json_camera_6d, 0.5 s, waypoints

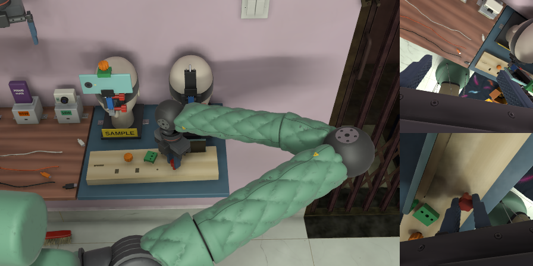R -82 91 1455, 1 69 73, 73 50 -48, 20. L -517 -249 1270, 1 69 73, 96 -20 18, 110. Camera 1184, -1 -69 -73
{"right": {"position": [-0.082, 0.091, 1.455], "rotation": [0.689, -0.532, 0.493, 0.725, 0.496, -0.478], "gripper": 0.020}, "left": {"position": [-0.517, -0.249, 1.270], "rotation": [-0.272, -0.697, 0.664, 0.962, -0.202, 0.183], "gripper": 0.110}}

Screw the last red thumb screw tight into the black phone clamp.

{"right": {"position": [-0.075, 0.066, 1.429], "rotation": [0.684, -0.538, 0.492, 0.729, 0.495, -0.473], "gripper": 0.000}, "left": {"position": [-0.517, -0.249, 1.270], "rotation": [-0.272, -0.697, 0.663, 0.962, -0.203, 0.182], "gripper": 0.110}}
